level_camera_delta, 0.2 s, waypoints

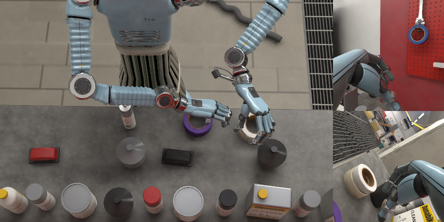R 132 1784 665, 19 92 -35, 98 -17 7, 46, tips 16 58 127, 25 120 127, 7 121 128, -11 121 122, -28 123 106. L 207 1490 507, -36 69 -63, -64 31 71, 56, tips 16 -49 128, 25 -121 127, 6 -121 127, -11 -122 122, -28 -124 106. Camera 1937, -3 93 37, 100 3 0

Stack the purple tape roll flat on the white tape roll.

R357455471501500501501t500500501i500500500m500500500r500500500l500500500 L485595543499540470480t500487500i500505500m500504500r500502500l500502500
